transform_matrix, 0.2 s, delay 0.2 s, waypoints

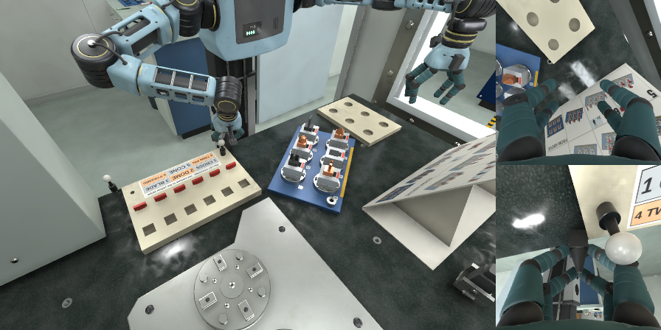R 248 -237 44, -41 13 -90, -32 -95 0, 19, tips 19 -17 130, 19 18 131, -19 4 126, -19 -6 127. L 600 200 200, 0 0 -100, 66 75 0, 60, tips 19 38 131, 19 -38 131, -19 -38 131, -19 38 131. Base. Camera 819 -531 548, -59 39 -71, 57 82 -2
right matrix: 0.855 -0.320 -0.409 0.248 -0.290 -0.948 0.134 -0.237 -0.430 0.004 -0.903 0.044; gripper: 0.019; thumb: 0.019 -0.017 0.130; index: 0.019 0.018 0.131; middle: -0.019 0.004 0.126; ring: -0.019 -0.006 0.127
left matrix: -0.753 0.658 0.002 0.600 0.658 0.753 0.005 0.200 0.002 0.005 -1.000 0.200; gripper: 0.060; thumb: 0.019 0.038 0.131; index: 0.019 -0.038 0.131; middle: -0.019 -0.038 0.131; ring: -0.019 0.038 0.131
base: 0.000 0.000 0.000

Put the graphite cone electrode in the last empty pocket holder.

right matrix: 0.855 -0.320 -0.408 0.270 -0.290 -0.948 0.134 -0.222 -0.430 0.004 -0.903 0.094; gripper: 0.004; thumb: 0.019 0.002 0.122; index: 0.019 -0.013 0.115; middle: -0.019 -0.012 0.116; ring: -0.019 0.010 0.116
left matrix: -0.759 0.652 0.009 0.600 0.652 0.759 0.006 0.201 -0.003 0.010 -1.000 0.200
